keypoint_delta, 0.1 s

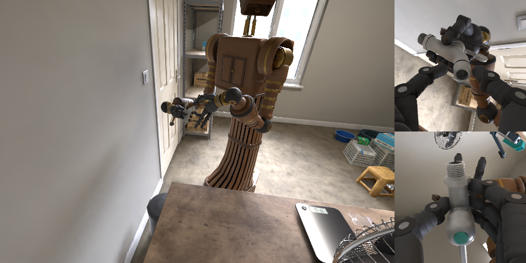R -38 412 913, 61 -13 -78, 71 52 47, 18, tips 0 -19 145, 23 16 147, 0 16 147, -23 16 147. L 9 360 896, -70 49 52, -12 -80 58, 31, tips 0 25 145, 23 -102 129, 0 -24 146, -23 -103 129. Camera 1491, 2 49 87, 100 -4 0

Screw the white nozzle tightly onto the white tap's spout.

R500500500511507507490492493t500523490i500487495m500486495r500486494 L499500499485491488518506519t500500500i500500500m500500500r500500500
